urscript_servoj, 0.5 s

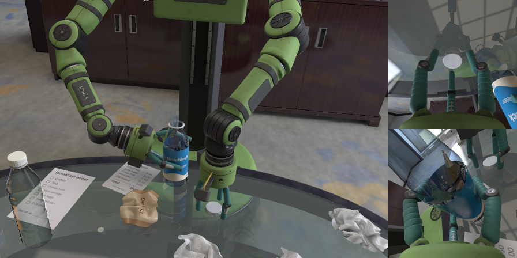R joints 44 32 -87 66 -18 46 -123, 443 5 72, 1 97 -26, 100 -1 0, 85. L joints 73 7 -118 46 -81 57 51, 555 98 18, 0 0 -100, 19 -98 0, 62. Torso joints 536. Camera 1234 90 666, -84 -7 -54, -11 99 5
servoj([0.7658, 0.5569, -1.5136, 1.1544, -0.3132, 0.8030, -2.1493]) # right
rq_move(43) # right
servoj([1.2796, 0.1287, -2.0590, 0.7943, -1.4070, 0.9990, 0.8824]) # left
rq_move(100) # left
set_torso([0.536])

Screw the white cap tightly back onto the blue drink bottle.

rq_move(57) # right
servoj([1.2762, 0.1261, -2.0584, 0.7880, -1.4067, 0.9980, 0.8793]) # left
rq_move(178) # left
